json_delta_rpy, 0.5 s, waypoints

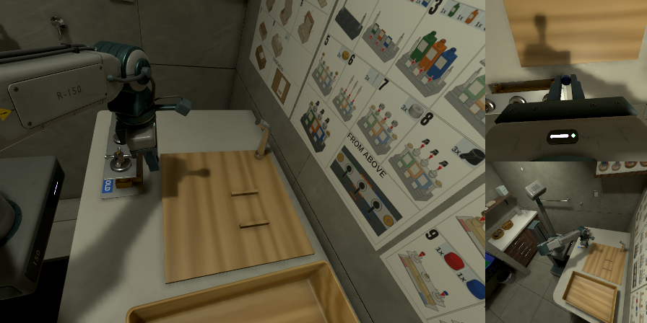R 434 22 1014, 15 0 -99, -2 -100 0, 18. Base. Camera 447 -379 1432, 33 63 -70, 94 -28 19

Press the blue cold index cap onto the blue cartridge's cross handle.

{"arm": {"position": {"x": -75.6, "y": 49.8, "z": 21.9}, "rotation": {"roll": 0.5, "pitch": 0.3, "yaw": 1.0}, "grip": 0.09}}
